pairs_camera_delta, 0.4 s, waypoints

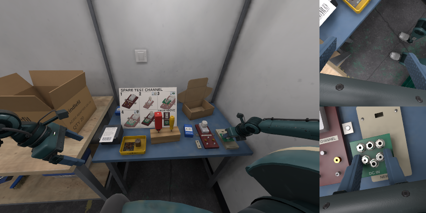R 427 185 664, -1 48 88, 100 -3 3, 34. L -306 162 405, 38 58 72, 53 50 -69, 110. Camera 1412, 0 -81 -59

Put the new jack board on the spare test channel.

R: position x=-93 y=+0 z=-2 rotation rx=+0.0 ry=-0.1 rz=+0.0 grip=-33 | L: position x=+0 y=+0 z=+0
